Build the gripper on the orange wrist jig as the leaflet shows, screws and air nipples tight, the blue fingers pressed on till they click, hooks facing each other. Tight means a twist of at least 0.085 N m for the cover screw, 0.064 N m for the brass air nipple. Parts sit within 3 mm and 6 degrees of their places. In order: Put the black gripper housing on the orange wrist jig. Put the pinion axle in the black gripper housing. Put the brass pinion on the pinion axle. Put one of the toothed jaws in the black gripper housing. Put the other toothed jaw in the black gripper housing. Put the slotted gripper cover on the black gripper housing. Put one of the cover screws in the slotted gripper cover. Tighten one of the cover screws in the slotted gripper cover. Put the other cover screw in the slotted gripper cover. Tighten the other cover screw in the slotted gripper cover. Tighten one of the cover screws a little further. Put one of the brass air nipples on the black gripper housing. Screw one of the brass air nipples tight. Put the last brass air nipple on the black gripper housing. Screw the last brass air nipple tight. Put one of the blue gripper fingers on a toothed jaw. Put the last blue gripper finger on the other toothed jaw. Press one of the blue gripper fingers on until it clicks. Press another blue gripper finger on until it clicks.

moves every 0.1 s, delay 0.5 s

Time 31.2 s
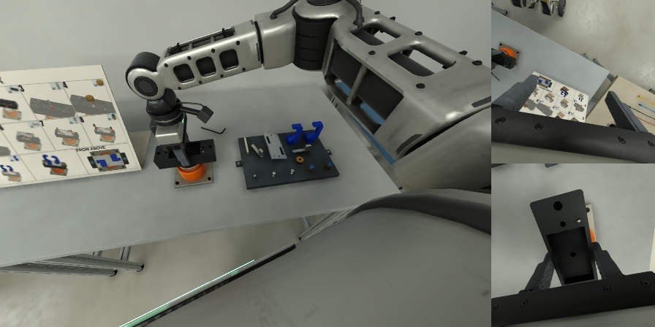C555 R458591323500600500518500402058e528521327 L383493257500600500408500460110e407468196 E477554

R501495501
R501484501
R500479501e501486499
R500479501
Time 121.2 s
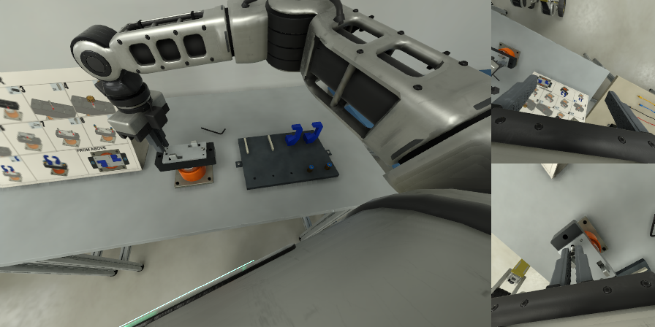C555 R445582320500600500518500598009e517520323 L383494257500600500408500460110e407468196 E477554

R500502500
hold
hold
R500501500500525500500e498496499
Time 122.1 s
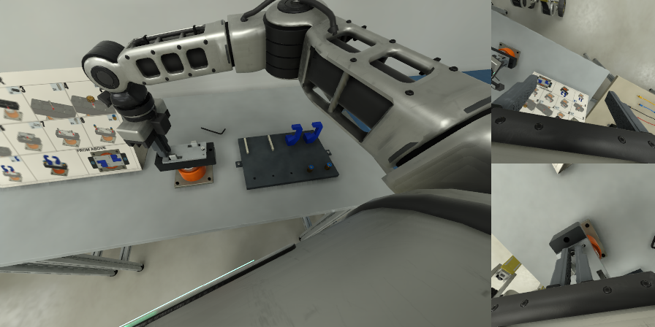C555 R445585320499600500536500593009e517521323 L382493257500600500408500460110e407467196 E477554

R501501501500561500500e498495499
R501501500500561500500
R501501500500561499500
R501501500499561499500e497495498
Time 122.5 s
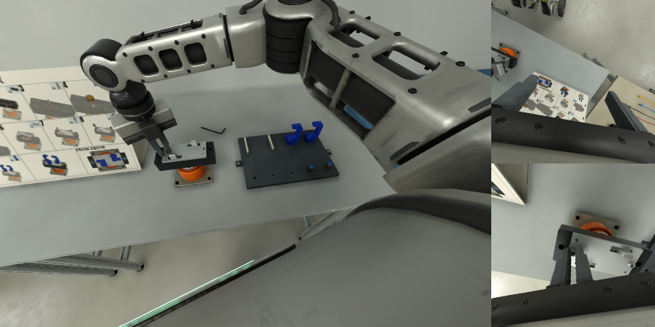C555 R445586320499600500591500541009e517520322 L383493257500600500408500460110e407468196 E477554

R501501500500561500500
R501501500500561500500
R501501500500561500500e498493498
R501501500500561499500
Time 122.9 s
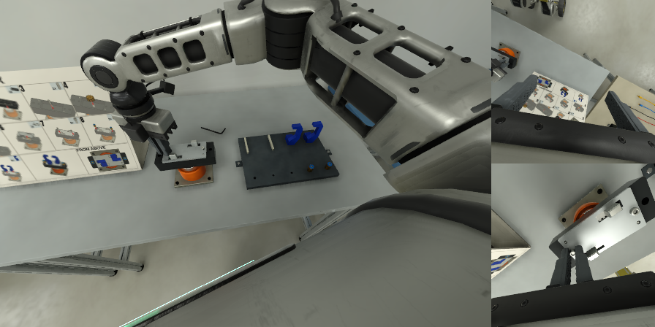C555 R445586320500600501589500454009e517518322 L383493257500600500408500460110e407468196 E477554

R501501500500561499500
R501501500500561500500e499493498
R501501500500561500500
R501500499500561500500e497492497
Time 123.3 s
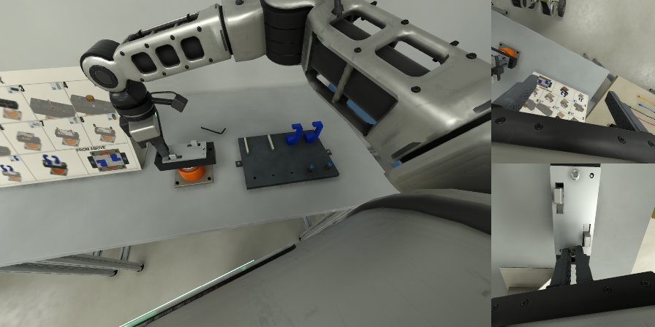C555 R445586320500600500520500402009e516515321 L383493257500600500408500460110e407468196 E477554

R501500499500561500500
R500500499499560500500e497491496
R500500500499560500500
R500500500500561500500
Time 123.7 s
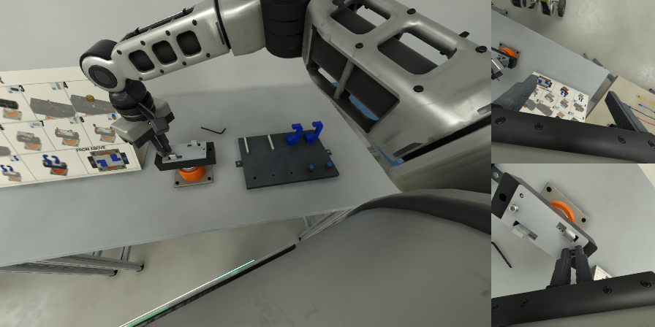C555 R445586320500600500436500423009e515513320 L383493257500600500408500460110e407468196 E477554

R500500500500561500500e497489495
R500500500500561500500
R500500500500561500500
R500500500500557500500e495490494
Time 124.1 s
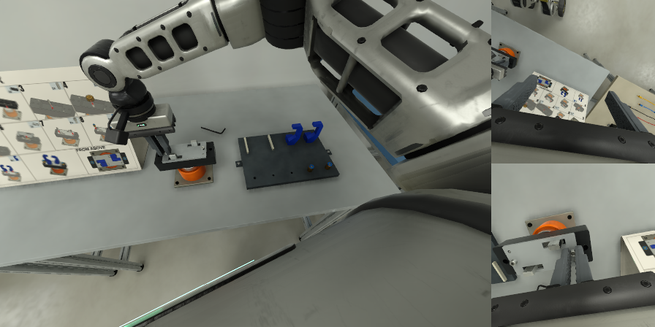C555 R445586320500600499401500512009e514509319 L383493257500600500408500460110e407468196 E477554

R500500500500536499500
hold
R500500500500502500500
hold
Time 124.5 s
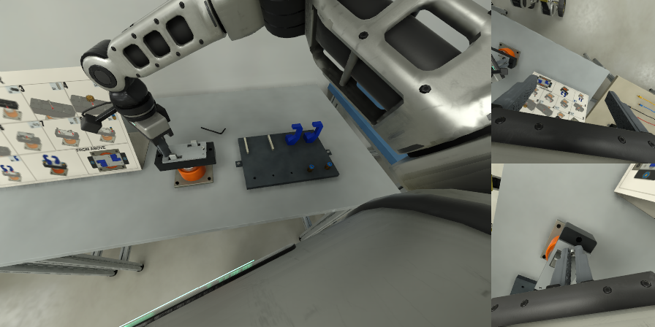C555 R445586320499600500439500579009e513505317 L383493257500600500408500460110e407468196 E477554

hold
R500500500500500500510
R500500500500500500505
R500500500500496500500
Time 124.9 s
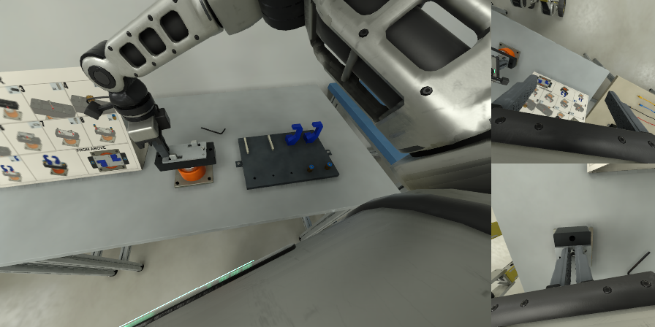C555 R445586320500600500467500594009e512503315 L383493257500600500408500460110e407468196 E477554

R500500500500475500500
R500500500500453500500
R500500500500441500500e503509505
R500500500500439500500
R500500500500439500500
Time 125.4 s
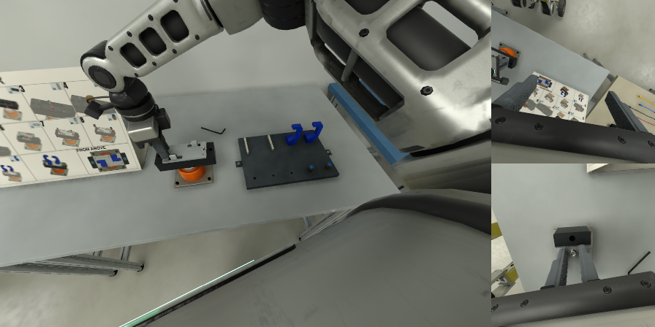C555 R445586320500600500466500594014e512504316 L383493257500600500408500460110e407468196 E477554

R500500500500439500500e503509504
R500500501500439500500
R500500500500439500500e502507503
R500501500500439500500
